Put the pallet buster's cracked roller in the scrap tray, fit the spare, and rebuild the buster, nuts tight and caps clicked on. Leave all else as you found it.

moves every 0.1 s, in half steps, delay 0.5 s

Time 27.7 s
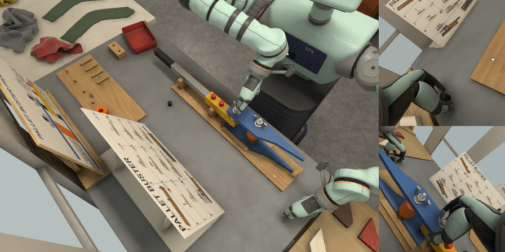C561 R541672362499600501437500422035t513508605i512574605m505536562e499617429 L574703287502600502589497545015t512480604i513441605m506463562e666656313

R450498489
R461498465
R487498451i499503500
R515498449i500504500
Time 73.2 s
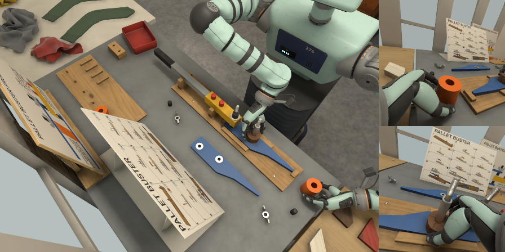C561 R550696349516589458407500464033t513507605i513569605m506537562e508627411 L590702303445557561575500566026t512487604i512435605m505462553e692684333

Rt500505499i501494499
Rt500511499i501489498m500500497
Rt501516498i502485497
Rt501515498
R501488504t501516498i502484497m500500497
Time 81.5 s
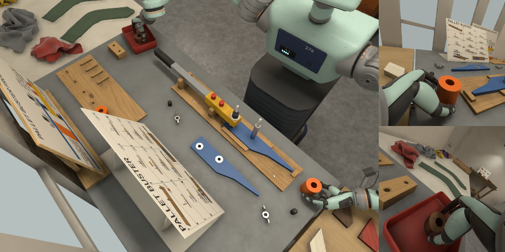C561 R438700476488599489434500575034t512507605i512568605m506538554e506638519 L590702303446557561575500566026t512487604i512435605m505462553e692684333

R502438502m500500501
R502416500
R499404492
R495404479500498500500
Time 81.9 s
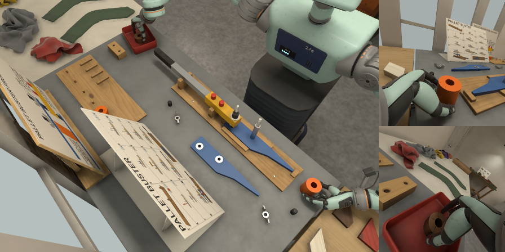C561 R438698476488599489434500575038t513504605i512573605m506537561e506638519 L590702303446557561575500566026t512487604i512435605m505462553e692684333

R489420451496490503500
R483444426493482505500i500501500
R479472412493478505500
R478494404491476505500
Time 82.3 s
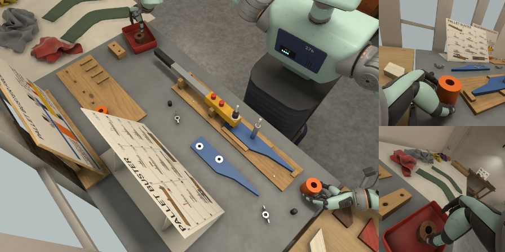C561 R438681475488599489434500575037t513505605i512573605m506536562e508636520 L590702303446557561575501566026t512487604i512435605m505462553e692684333

R478504402491476505500
R478508402491478505500
R478508402489478506500
R478508402489478506500e471488441
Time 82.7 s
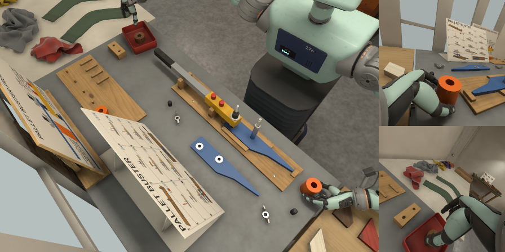C561 R434669460487598484426501567038t513505605i512574605m506536562e501633512 L590702303446557561575500566026t512487604i512435605m505462553e692684333

R478510402489478506500 Lt502486498
R476508402489478508500t500499500i501501500
R476508402489476508500
R476508402489476506500i500501500
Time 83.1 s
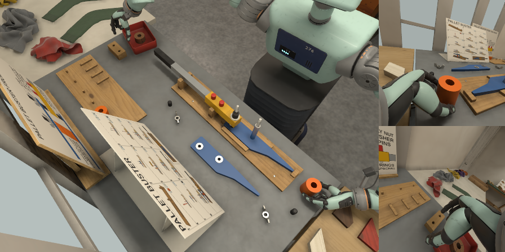C561 R429671440487596476416503555038t513505605i512574605m506536562e495631504 L590702303446557561575500566026t512487604i512435605m505462553e692684333

R478510402489478506500
R478512402489478508500
R476518404489476508500
R479530412489478506500
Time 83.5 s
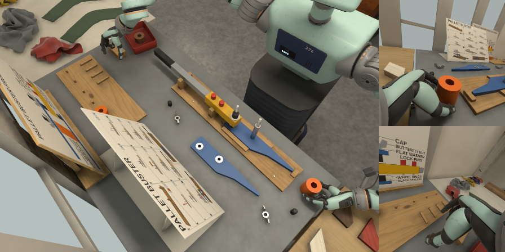C561 R424673418489594467408503539038t513504605i513574605m506536562e489630490 L590702303446557561575500566026t512487604i512435605m505462553e692684333

R484550434
R490558455
R496546474498500502500
R499528490
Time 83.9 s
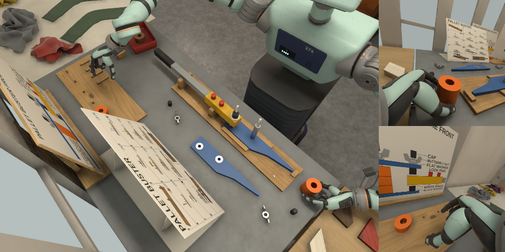C561 R418676395492591459403501522039t513504605i512575605m506536562e484632475 L590702303446557561575500566026t513487604i512435605m505462553e692684333

R500512500
hold
R502498502
hold
